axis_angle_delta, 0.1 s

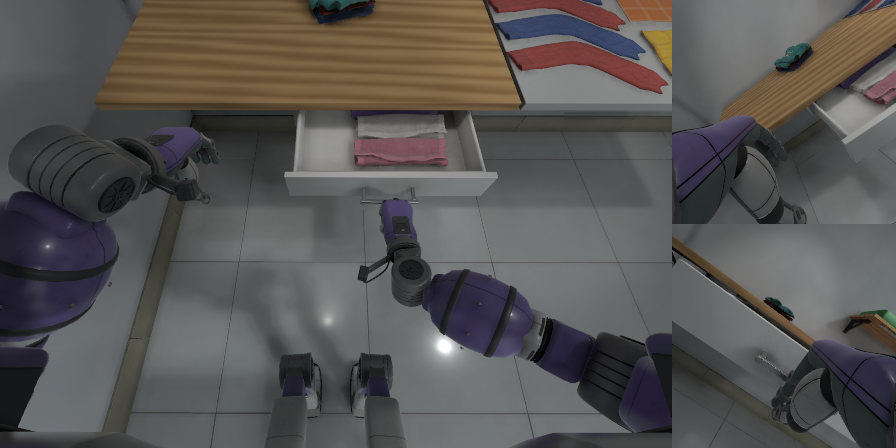R 448 -118 664, 51 0 -86, 86 0 51, 0, tips 15 38 124, 21 48 125, 4 43 122, -12 50 121. L 422 224 863, 9 0 -100, -100 1 -9, 60, tips 15 -9 125, 21 -84 125, 4 -84 125, -12 -85 122. Base. Head 0 66. Camera 153 0 1263, 41 0 -91, 0 -100 0

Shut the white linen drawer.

right position: 2.7 -0.3 -0.1; rotation: 0.12 0.98 0.12 0.6; gripper: 0.0; thumb: 0.0 0.5 -0.2; index: 0.0 0.1 0.0; middle: -0.1 0.7 0.3; ring: 0.0 0.0 0.0
left position: 0.1 0.0 -0.1; rotation: -0.19 0.98 -0.05 0.1; gripper: 6.1; thumb: 0.0 0.0 0.0; index: 0.0 0.0 0.0; middle: 0.0 0.0 0.0; ring: 0.0 0.0 0.0
base: 0.0 0.0 0.0
